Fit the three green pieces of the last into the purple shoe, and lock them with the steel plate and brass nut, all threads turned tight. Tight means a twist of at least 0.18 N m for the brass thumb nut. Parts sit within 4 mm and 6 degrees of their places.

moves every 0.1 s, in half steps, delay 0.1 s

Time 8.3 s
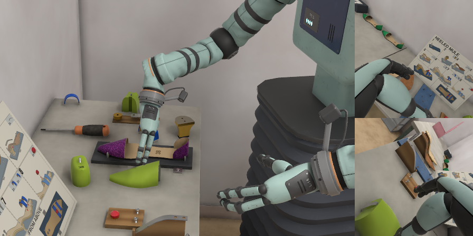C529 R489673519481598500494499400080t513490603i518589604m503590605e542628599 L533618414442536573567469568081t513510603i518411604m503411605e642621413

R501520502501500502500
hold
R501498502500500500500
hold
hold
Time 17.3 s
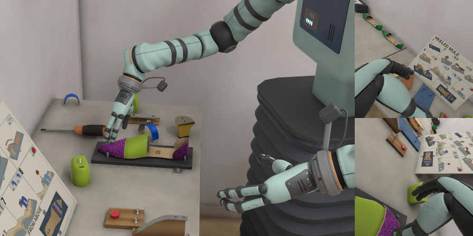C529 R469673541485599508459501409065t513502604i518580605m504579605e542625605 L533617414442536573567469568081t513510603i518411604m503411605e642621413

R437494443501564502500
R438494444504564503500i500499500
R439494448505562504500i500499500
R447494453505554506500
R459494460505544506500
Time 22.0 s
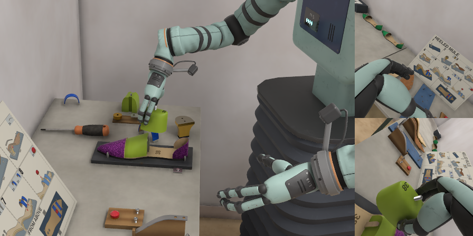C529 R492661544478598505476499403039t513514604i518566605m503565605e553623619 L533617414442536573567469568081t513510603i518411604m503411605e642621413

R533524517500478500500
R515514508
hold
R500498500
hold
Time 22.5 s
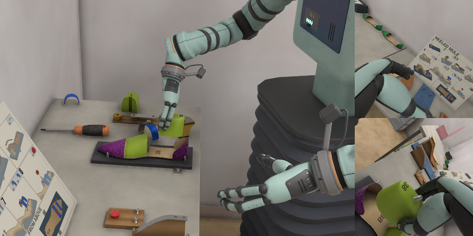C529 R501667548477597501495499400039t513514604i518566605m503565605e559621623 L533617414442536573567470568081t513510603i518411604m503411605e642621414

R500498500501500497500
R500504500500504496500
R500510500498508492500
R500520500499506494500
R500530500500502496500
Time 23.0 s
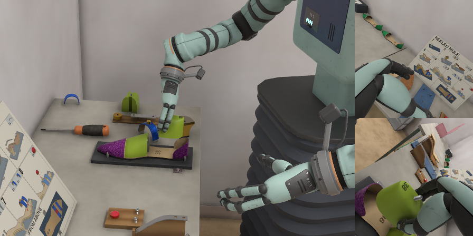C529 R501668548481598501491499400039t513514604i518566605m503565605e559622623 L533617414442536573567470568081t513510603i518411604m503411605e642621414

R503536501t502534489
R503538501
R503538501
R505534502
R511522499
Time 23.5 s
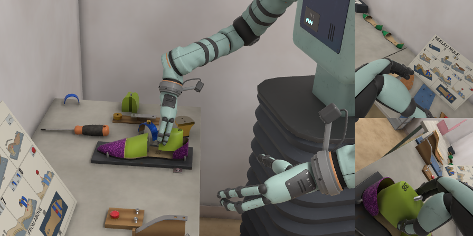C529 R501679548483598501491500400039t512514604i518566605m503566605e560625619 L533617414442536573567469568081t513510603i518411604m503411605e642621414

R515510499
R516502501
R513498500500502500500
hold
R503498501
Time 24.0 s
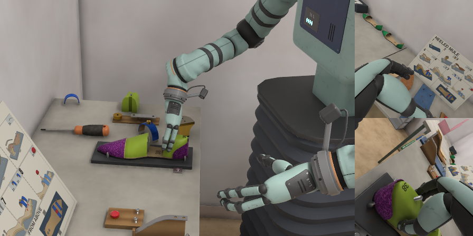C529 R504683547483598501490499401039t512514604i518566605m503566605e564627619 L533617414442536573567470568081t513510603i518411604m503411605e642621414

hold
hold
R501498502500498500500t503526493i499483497m500491498
Rt501509499i500494500m500497500
R500496500t500499500i500501500m500501500
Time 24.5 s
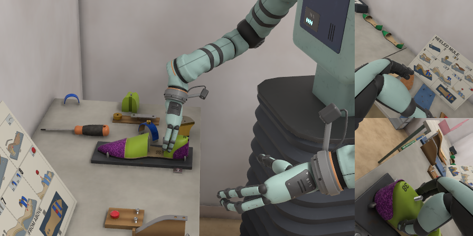C529 R505683547483598501491500400040t512514604i517567606m503566605e564627619 L533617414442536573567469568081t513510603i518411604m503411605e642621414

Rt500499500m500501500
Rt500499500i500502500m500502500
Rt500498500i500502500m500502500
Rt500494500i500505500m500505500
Rt501493500i500506500m500505500
Rt501496500i500503500m500503500
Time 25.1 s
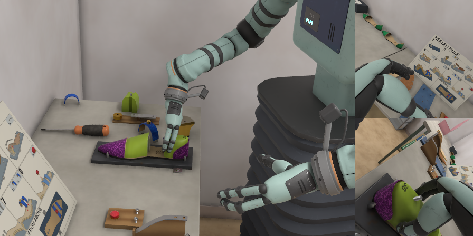C529 R504683547483598501491500400047t512510605i518570606m503569606e563627619 L533617414442536573567470568081t513510603i518411604m503411605e642621414

R501492502t501499500i500499500
R501470502t500501500m500499500e499496507
R499450503t500497500i500503500m500504500
R495442512497506499500
R488446529495518498500
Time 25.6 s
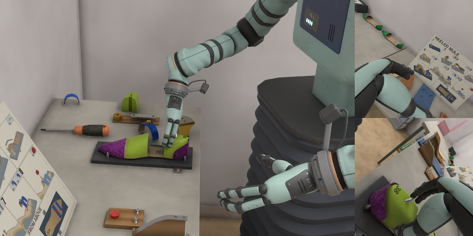C529 R504677548482598501491500400054t512506605i518573606m503573606e563625621 L533618414442536573567469568081t513510603i518411604m503411605e642621413

R475470556489536497500
R463490580484552495500e548492523
R457498596481562494500e554498517
R453502605482568491500e548500511
R451502606484568490500e539502505
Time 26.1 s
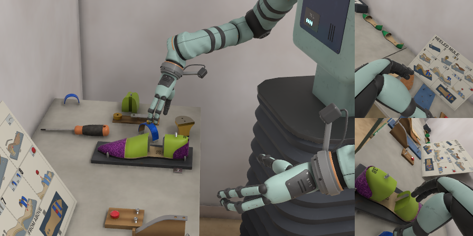C529 R496670564486599496453489412060t512503605i518576606m503576606e571621628 L533617414442536573567470568081t513510603i518411604m503411605e642621413

R451502606484570490500e529504499
R451502606486570489500e517508494
R451502606485570488500e506510490
R451502606485570485500e494512488
R451502602487568484500
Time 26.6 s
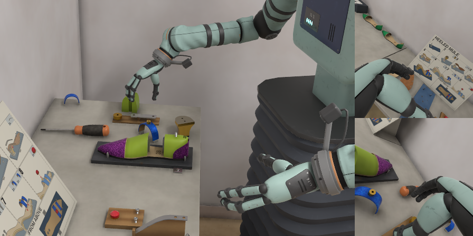C529 R483671594491599486408487462060t512503605i518576606m503576606e577622628 L533617414442536573567470568081t513510603i518411604m503411605e642621413

R456502593490562485500
R463502580494552488500
R472500559495540491500
R483498536496526493500
R493498517498512496500
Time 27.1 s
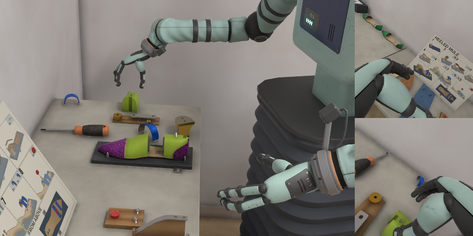C529 R472672617495598480401498514060t512503605i518576606m503576606e570623626 L533617414442536573567470568081t513510603i518411604m503411605e642621413

R500500504502504499500
hold
hold
hold
hold
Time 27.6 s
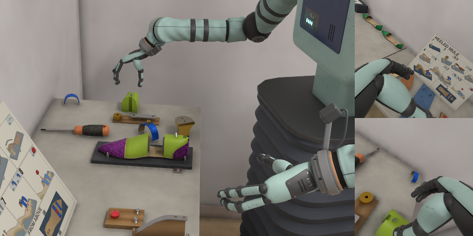C529 R471672619496598480402500520060t512503605i518576606m503576606e569623625 L533617414442536573567470568081t513510603i518411604m503411605e642621413

R499498498
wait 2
R504512500500496500500
R507528501500494500500
R510536502500494500500
R507538501500494500500
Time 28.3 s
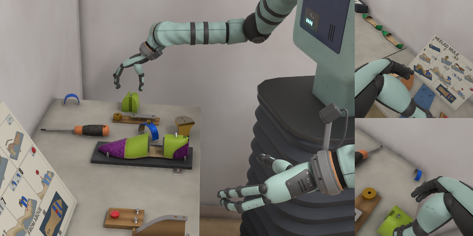C529 R472676619497598479401500517060t512503605i518576606m503576606e569624625 L533617414442536573567470568081t513510603i518411604m503411605e642621413

R504538500500496500500
R502536499t500503500i500499500m500497500
R501532497t500505500i500497500m500495500
R501524497
R500512500t500505500i500497500m500495500
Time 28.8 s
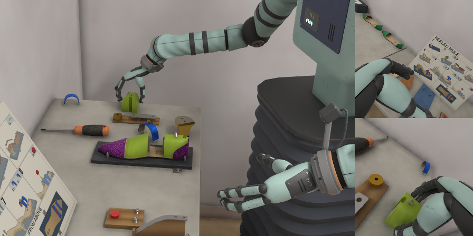C529 R473687619497598479401500515055t512506605i518574606m503573606e568626622 L533617414442536573567470568081t513510603i518411604m503411605e642621413

Rt500504500i500497500m500495500
Rt500504500i500497500m500495500
Rt500504500i500497500m500494500
Rt500504500i500496500m500494500
Rt500504500m500494500
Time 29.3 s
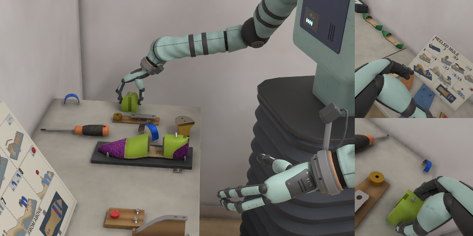C529 R473688619497598479401500515044t512511605i518570606m503566606e568626621 L533617414442536573567470568081t513510603i518411604m503411605e642621413

Rt500499500i500496500m500500499
Ri500495500
Ri500495500
Rt500501500i500499500m500499500
Rt501515498i500493498m500495499
Rt502528494i500485496m500491498
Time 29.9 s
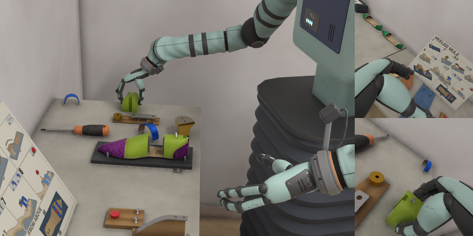C529 R473688619497598479401500515043t512509605i518565606m503565605e568626621 L533617414442536573567470568081t513510603i518411604m503411605e642621413

R502494499t503535490i499479494m500488497
R502476499
R502456499500498500500t503534489i499477494m501487496
R503444492502486504500
R503442485502470508500e510480524
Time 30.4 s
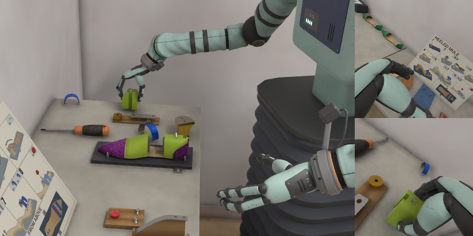C529 R473684619497598479401500514038t512513604i517564605m503564605e569625623 L533617414442536573567470568081t513510603i518411604m503411605e642621413

R508454476504454512500e507480523
R510466468505440513500e502480521
R511474465506434515500
R511480465506432515500
R513484464506430515500
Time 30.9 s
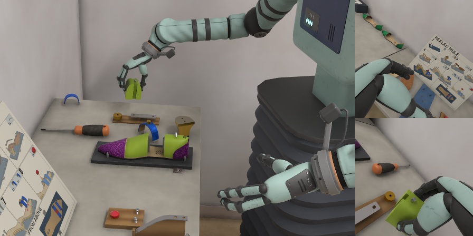C529 R475673612495598482406490468038t512513604i517564605m504564605e570620629 L533617414442536573567470568081t513510603i518411604m503411605e642621413

R512484462506430515500
R512486462507430514500
R512488462507430514500
R512490462509430513500
R510490463508430512500
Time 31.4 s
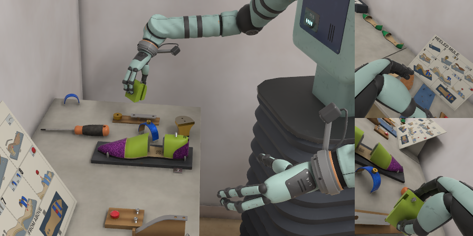C529 R479670602492599485448483416038t513513604i517564605m504564605e563619628 L533617414442536573567470568081t513510603i518411604m503411605e642621413

R510492463508430512500
R512492462510430511500
R512490462510430511500
R513490464510430511500
R513492464510430511500
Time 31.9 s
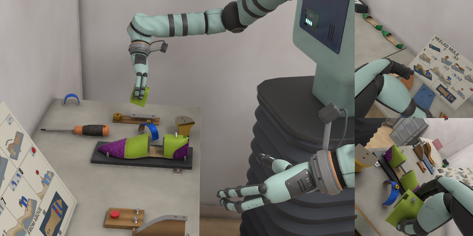C529 R482668592490599488513489401038t513513604i517564605m504564605e551616625 L533617414442537573567470568081t513510603i518411604m503411605e642621413

R512492462512430510500
R512490462512432510500
R512490462511432508500
R513492464513432507500
R515492463514432509500e469496471
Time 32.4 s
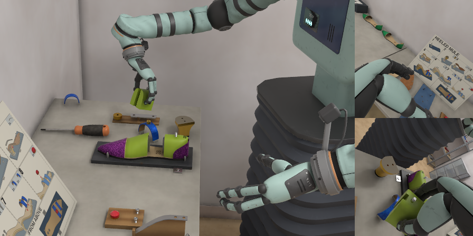C529 R485667581487599491572503431038t513513604i517564605m504564605e540613619 L533617414442536573567469568081t513510603i518411604m503411605e642621413

R515490463513432507500e471498470
R513490464513432507500
R515492463513432507500
R513492464513432507500
R513492464514432506500e467480476
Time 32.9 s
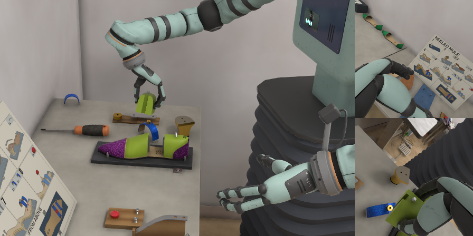C529 R488665571485599495599515492038t513513604i517564605m504564605e531612611 L533618414442536573567469568081t513510603i518411604m503411605e642621413

R515492463514432506500e463472476
R515494463513432504500e461468477
R514496466515434503500e463472472
R514498466515434503500e467476467
R513498464515432503500e470478464
